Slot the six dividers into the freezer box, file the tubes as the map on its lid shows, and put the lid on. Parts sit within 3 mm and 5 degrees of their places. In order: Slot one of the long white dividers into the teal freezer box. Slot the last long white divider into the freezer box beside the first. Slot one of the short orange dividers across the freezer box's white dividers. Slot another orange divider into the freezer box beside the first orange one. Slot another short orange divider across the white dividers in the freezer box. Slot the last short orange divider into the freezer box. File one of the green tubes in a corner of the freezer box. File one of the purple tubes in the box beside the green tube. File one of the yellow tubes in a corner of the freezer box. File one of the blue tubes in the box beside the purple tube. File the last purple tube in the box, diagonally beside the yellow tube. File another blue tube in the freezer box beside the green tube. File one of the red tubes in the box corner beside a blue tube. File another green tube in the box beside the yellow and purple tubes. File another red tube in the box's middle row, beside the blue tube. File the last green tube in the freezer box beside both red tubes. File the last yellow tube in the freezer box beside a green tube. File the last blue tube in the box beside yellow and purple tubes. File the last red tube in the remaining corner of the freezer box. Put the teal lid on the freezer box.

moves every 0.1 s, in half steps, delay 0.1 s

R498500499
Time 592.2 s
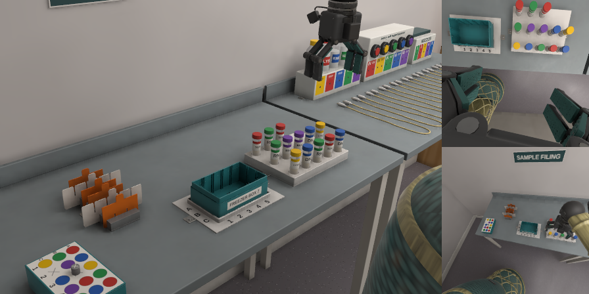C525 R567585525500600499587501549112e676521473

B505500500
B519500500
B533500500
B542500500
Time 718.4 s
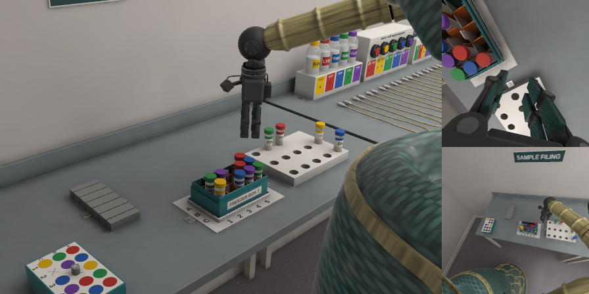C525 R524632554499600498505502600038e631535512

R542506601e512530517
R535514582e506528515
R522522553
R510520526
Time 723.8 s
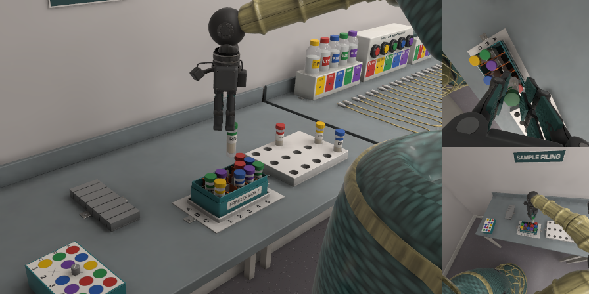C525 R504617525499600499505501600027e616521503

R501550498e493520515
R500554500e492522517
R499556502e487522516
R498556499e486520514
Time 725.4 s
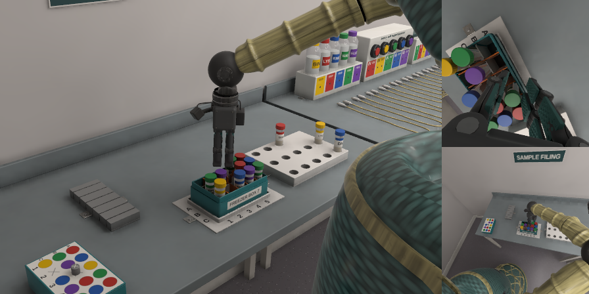C525 R504641525500600499505501600034e611528509

R514462511500500500504
R539456534e551496497
R563466556e570506505
R576484568e575514509
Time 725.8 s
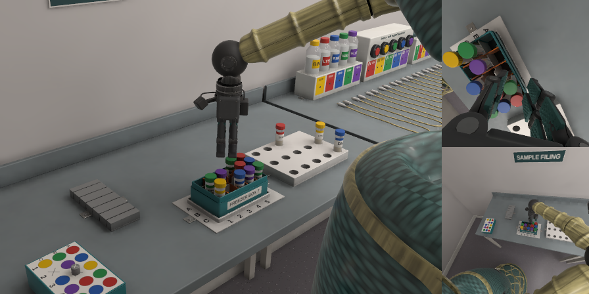C525 R509633530499600499505501600038e620527508

R581496572e573518508
R581500572e570520505
R582498573e566520504
R582498576e564522503
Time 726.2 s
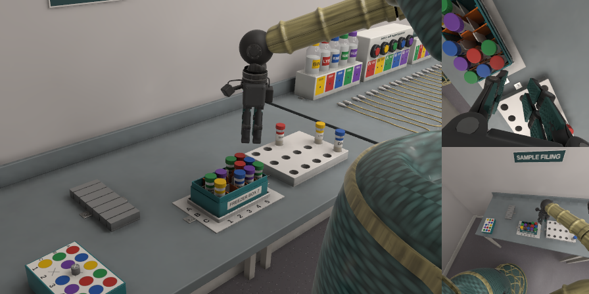C525 R527632545499600498505502600038e636532509

R581500575e560524502
R581500572e556524501
R581500572e553522501
R582498573e548524500
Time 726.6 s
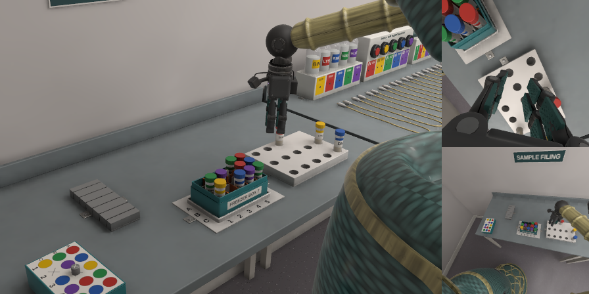C525 R542632560499600498505502600038e646536510

R582500573e546524501
R581500572e541524500
R578502573e536524500
R576508571e532526502
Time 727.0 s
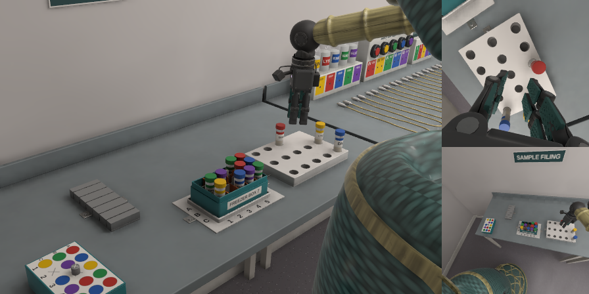C525 R563632578499600498505502600038e658543510

R562514557e523524503
R541520535
R516518515
R503508505
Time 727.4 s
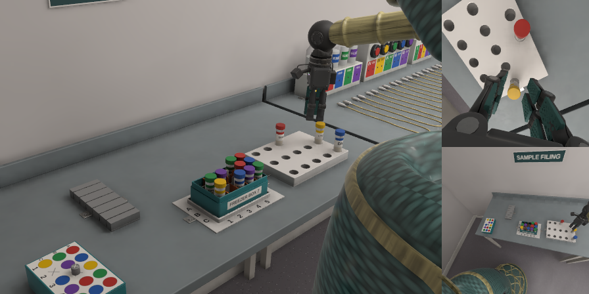C525 R575636589499600498505502600038e661547511

hold
hold
hold
hold
R497498497
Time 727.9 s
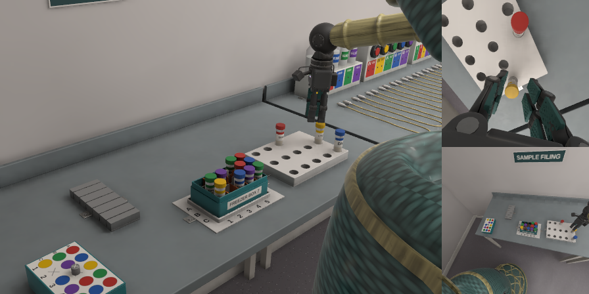C525 R575636589500600499505501600038e661547511

hold
R497498497
hold
hold
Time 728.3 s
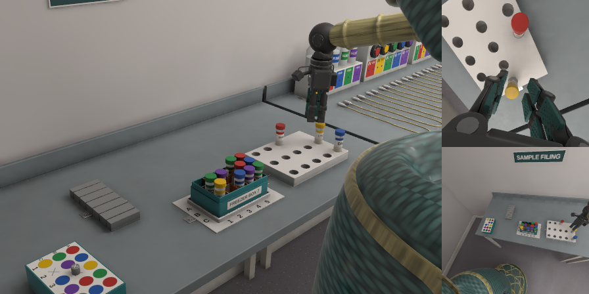C525 R575636589500600499505501600038e661547511

hold
R501510498
R501522498
R500528497
R498526499
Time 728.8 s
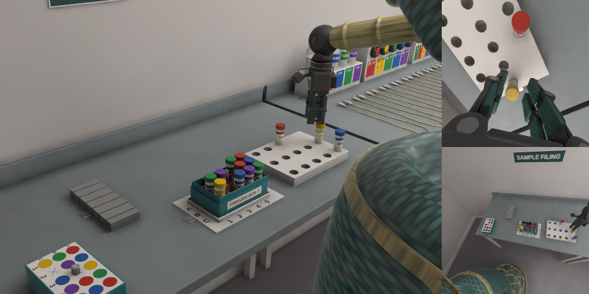C525 R575639589500600499505501600038e661548512

R498514499
hold
hold
R501498498500500500484
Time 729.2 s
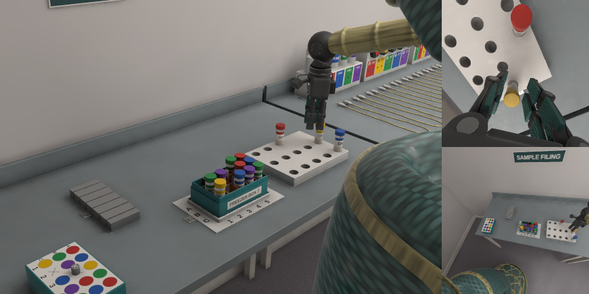C525 R575642588500600499505501600038e661548512

R500500500
hold
hold
hold
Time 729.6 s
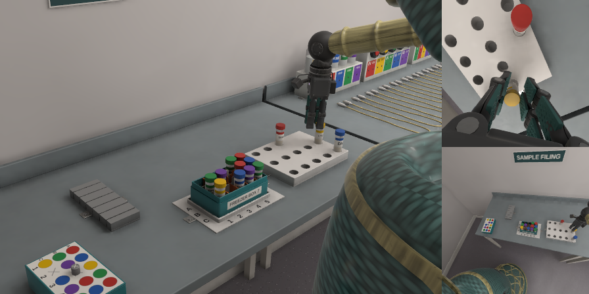C525 R575642589500600499505501600027e661548512

R498500499500500500494
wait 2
R498486499
R498474499
R500462497
R500452497e508490493
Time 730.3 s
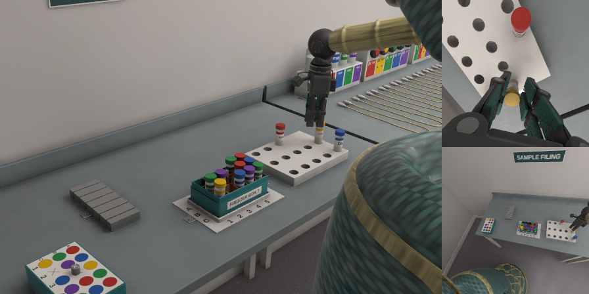C525 R575640589500600499505501600027e661547511

R500432500
R497414497
R481406482
R460414463e488464483
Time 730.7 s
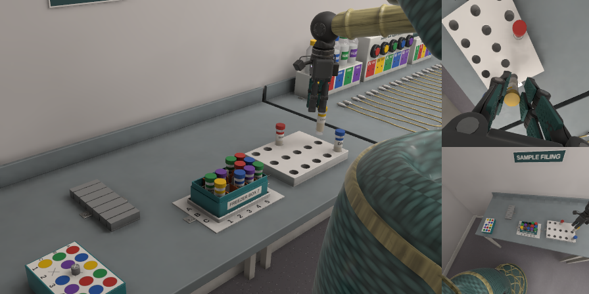C525 R574623588499600499505501600027e661541508

R440442444e482470488
R426472433
R419492428
R416498425e463476498
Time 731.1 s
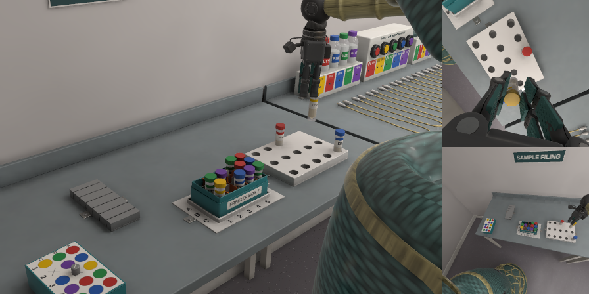C525 R561613576500600499505501600027e656534505

R416500425e462480500
R418500427e457478499
R418500427e453474495
R418498427e450476496
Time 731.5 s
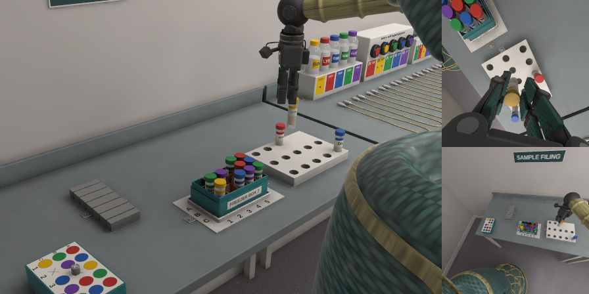C525 R543613560500600499505501600027e646528505

R418498427e447476496
R418498427e443476495
R418500427e441478494
R418500427e437480493
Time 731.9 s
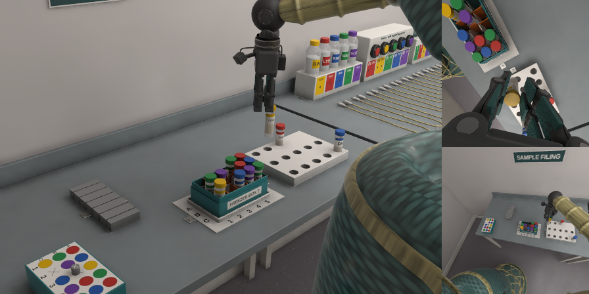C525 R525613545500600499505501600027e633523504

R418500427e435480492
R418500427e433480490
R421502429e432482489
R427506434e435488489
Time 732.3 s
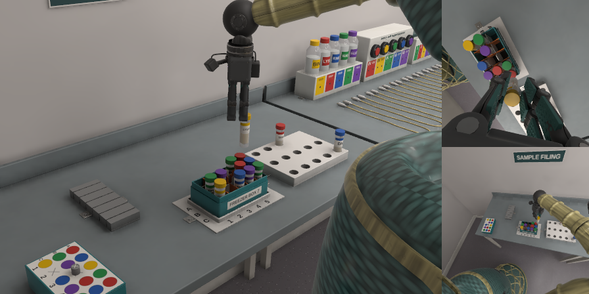C525 R510613531500600499505501600027e622520502

R446512452e451496494
R468518472e470500499
R489512488e489502501
Re499502502
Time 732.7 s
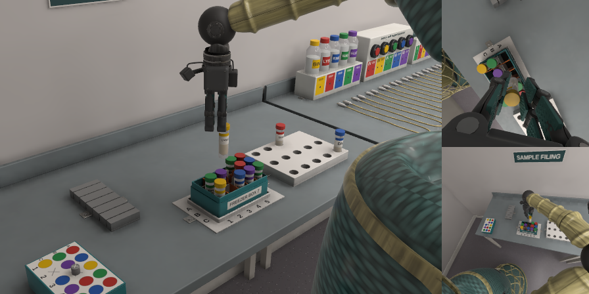C525 R498615520500600499505501600027e610518501

R500498500
hold
hold
hold
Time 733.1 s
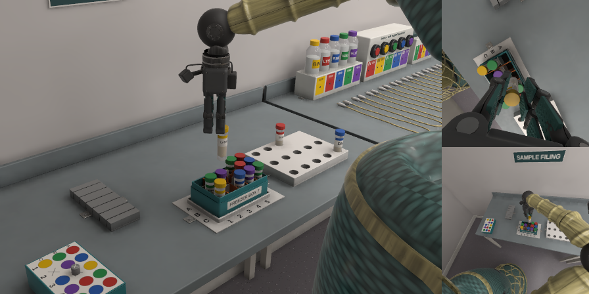C525 R497616520499600498505502600027e610518501

hold
R503500500
hold
hold
hold
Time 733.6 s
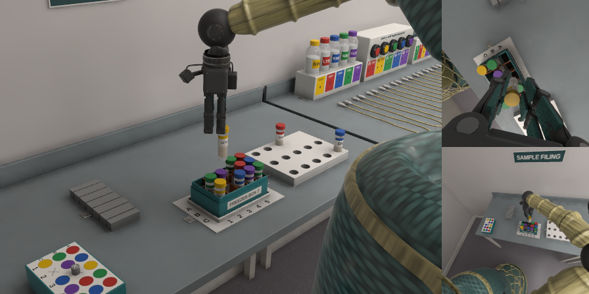C525 R498616520499600498505502600027e611518501

R498516499
R497534497
R498546499
R500550500e492518514
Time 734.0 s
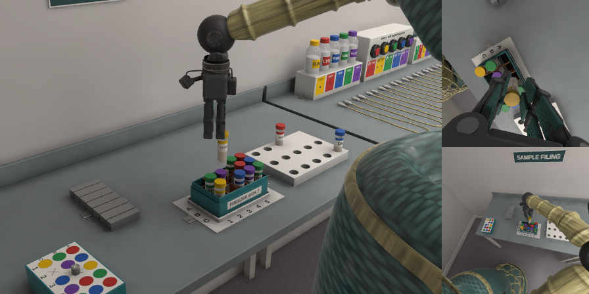C525 R497622519500600498505502600027e609520502

R501554498e490522515
R498556499e486520514
R498556499e484518513
R500552500e486518512
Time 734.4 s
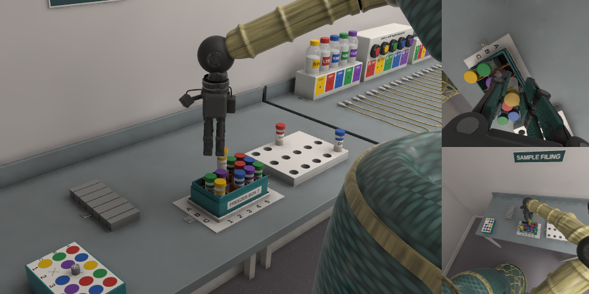C525 R498633519500600498505502600027e607523504

R500540500e490514510
R500528500e492510507
R500514500e497504503
Re500502500
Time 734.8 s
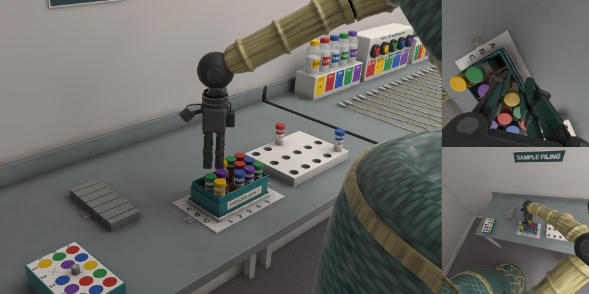C525 R498641519500600498505502600027e604526506

hold
hold
R498500499500500500510
R498500499500500500507
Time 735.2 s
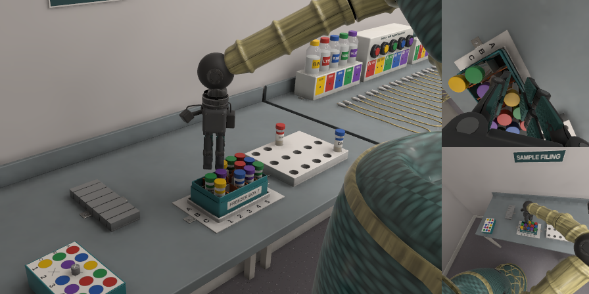C525 R498641519500600498505502600028e604527506

hold
hold
R501496498
R501482498
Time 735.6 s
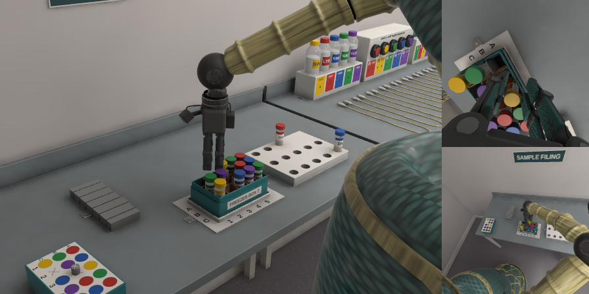C525 R498641519500600498505502600034e604526506

R506468502500500500504
R529460518
R557460535e566492501
R579472548e585502506
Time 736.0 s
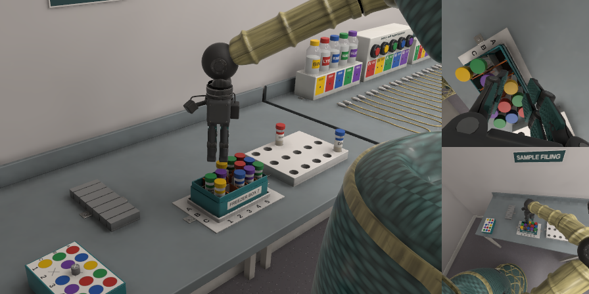C525 R504633523499600499505502600038e612524505

R589490556e586510508
R592500558e586514505
R590500557e584514503
R593500557e584516501
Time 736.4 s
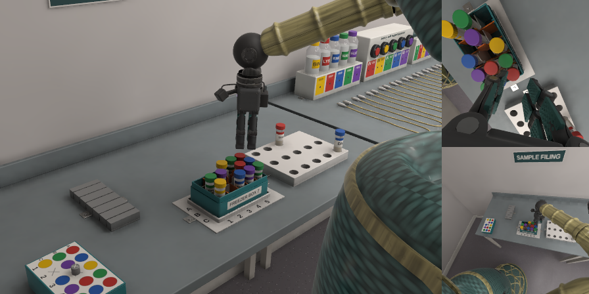C525 R523632535499600498505502600038e631527507

R593500557e581518498
R592500558e579520497
R589498558e576522494
R590500557e572522493
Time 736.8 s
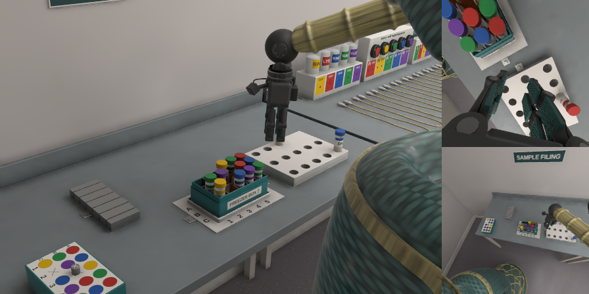C525 R543632548499600498505502600038e649531506

R590500557e570524492
R592498558e569524491
R590498557e564526490
R590500557e561526488
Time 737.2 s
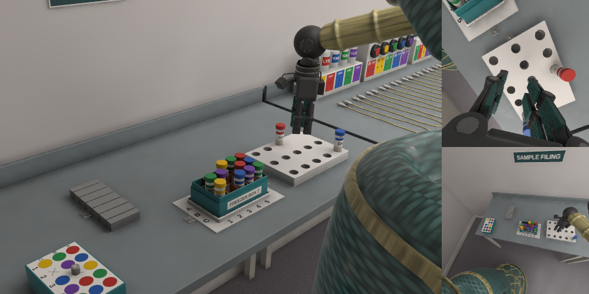C525 R564632561499600498505502600038e664537504

R590502557e556526488
R589504556e552528490
R581510549
R557518535
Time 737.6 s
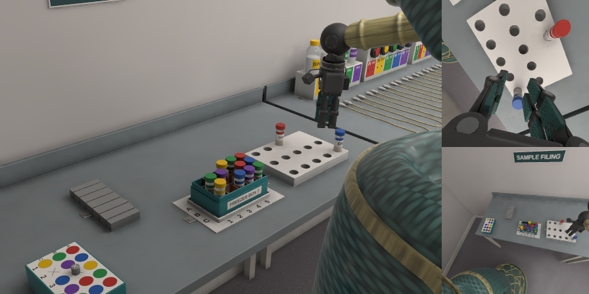C525 R583633573499600498505502600038e676544502

R531522519
R509514508
hold
hold
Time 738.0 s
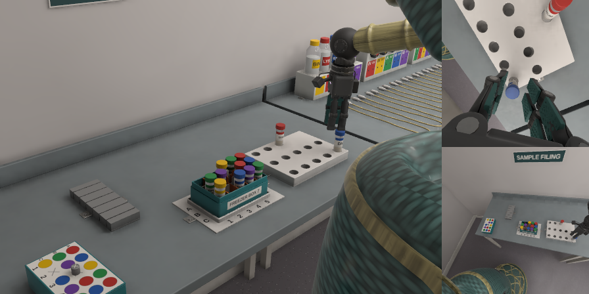C525 R587637575499600498505502600038e677545502

R498498499
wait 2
R497498497
hold
R498498499
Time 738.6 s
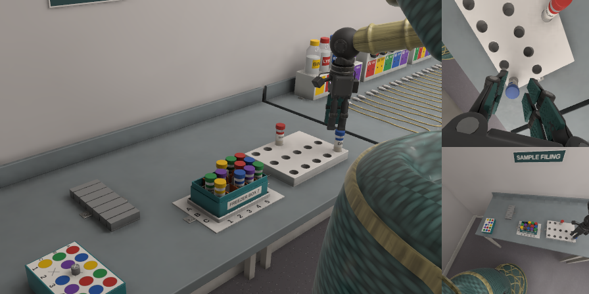C525 R587636575500600499505501600038e677545502

hold
hold
R500510500
R500522500
R500528500
